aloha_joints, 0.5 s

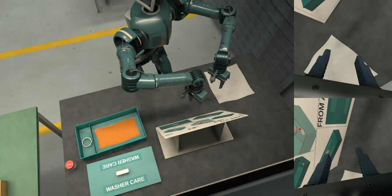R joints 116 39 -114 97 -78 75 -30, 511 -185 193, 16 0 -99, -98 10 -16, 50. L joints 98 13 -96 80 90 -84 -29, 526 11 161, 17 -1 -99, -98 10 -17, 50. Torso joints 377. Base. Camera 680 -709 1201, -34 33 -88, 74 67 -3
[1.716, 0.226, -1.668, 1.394, 1.572, -1.460, -0.501, 0.46, 2.031, 0.681, -1.990, 1.694, -1.363, 1.316, -0.532, 0.46, 0.377, 0.000, 0.000, 0.000]

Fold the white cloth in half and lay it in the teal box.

[1.660, 0.431, -1.685, 1.357, 1.594, -1.442, -0.948, 0.46, 1.937, 0.360, -1.989, 1.555, -1.307, 1.263, -0.164, 0.46, 0.376, 0.000, 0.000, 0.000]
